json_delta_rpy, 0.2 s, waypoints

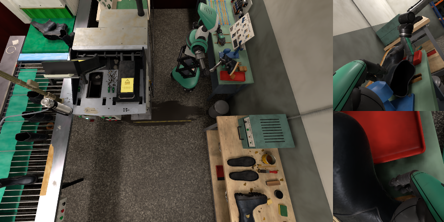R 514 -70 865, 68 68 -27, -14 -24 -96, 96, tips 15 -10 124, 21 104 125, 4 104 125, -12 104 122, -28 103 103. L 326 192 911, 27 -50 -82, -47 67 -57, 96, tips 15 12 123, 21 -106 124, 4 -106 125, -12 -107 122, -28 -105 102. Base. Camera -4 -1413 2448, -7 26 -96, 96 29 1

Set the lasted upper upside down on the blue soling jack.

{"right": {"position": {"x": 8.5, "y": 8.7, "z": -3.0}, "thumb": {"thumb_x": -0.2, "thumb_y": 0.0, "thumb_z": 0.3}, "index": {"index_x": 0.0, "index_y": 0.2, "index_z": 0.3}, "middle": {"middle_x": 0.0, "middle_y": -0.2, "middle_z": 0.0}, "ring": {"ring_x": -0.1, "ring_y": 0.1, "ring_z": 0.0}, "little": {"little_x": 0.0, "little_y": 0.1, "little_z": 0.0}}, "left": {"position": {"x": -0.1, "y": -0.1, "z": 0.0}, "thumb": {"thumb_x": 0.5, "thumb_y": 0.4, "thumb_z": -0.4}, "index": {"index_x": 0.2, "index_y": -0.3, "index_z": 0.1}, "middle": {"middle_x": 0.0, "middle_y": 0.1, "middle_z": 0.0}, "little": {"little_x": 0.3, "little_y": -0.5, "little_z": -0.6}}, "base": {"forward": 0.0, "left": 0.1, "turn_left": 0.0}}
